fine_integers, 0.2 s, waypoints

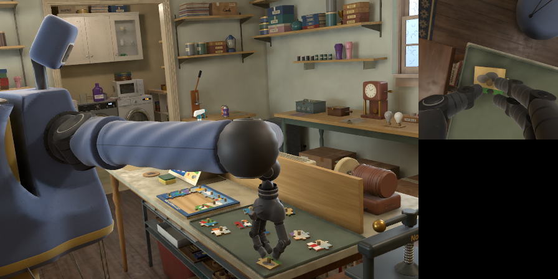R 504 -518 48, 1 2 -100, -3 100 2, 17, tips 0 -21 177, 15 19 178, -15 19 178. Base. Camera -372 -1386 656, 60 78 -20, 78 -62 -8
50423,-51816,4823,-441,31359,242,1692,0,-2059,17681,1517,1876,17828,-1517,1890,17793,0,0,0

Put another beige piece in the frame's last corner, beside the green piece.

50462,-51837,3857,-438,31361,245,1739,0,-2124,17677,1517,1868,17833,-1517,1900,17788,2,7,-2
